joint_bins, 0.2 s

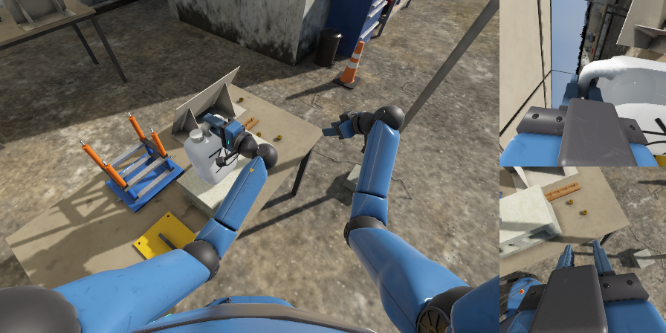R joints 18 31 88 32 -89 -50, 700 -293 317, 57 37 -74, 61 -79 7, 38. L joints -32 24 85 -88 -82 -18, 645 132 404, 64 77 0, 1 -1 -100, 20. Torso joints 713. Base. Head 0 54. Camera 111 3 909, 58 0 -82, 0 -100 0

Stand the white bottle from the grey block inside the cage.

127 128 127 127 129 128 103 129 133 135 127 128 113 1 128 128 128 128 128 128
